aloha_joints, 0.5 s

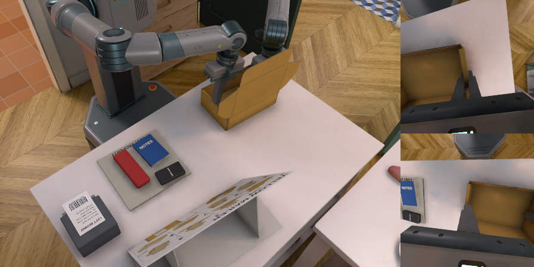R joints 107 12 -101 82 105 -93 77, 632 -32 91, -2 -14 -99, 16 98 -14, 0. L joints 100 32 -101 88 99 -85 45, 671 188 28, 0 0 -100, 16 99 0, 9. Torso joints 554. Base. Camera 1186 -677 1021, -42 43 -80, 69 72 3
[1.750, 0.561, -1.758, 1.528, 1.721, -1.486, 0.787, 0.07, 1.860, 0.207, -1.757, 1.431, 1.834, -1.631, 1.345, 0.00, 0.554, 0.000, 0.000, 0.000]

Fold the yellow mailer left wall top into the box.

[1.703, 0.555, -1.767, 1.517, 1.689, -1.451, 0.775, 0.03, 1.841, 0.208, -1.765, 1.423, 1.825, -1.615, 1.338, 0.00, 0.552, 0.000, 0.000, 0.000]
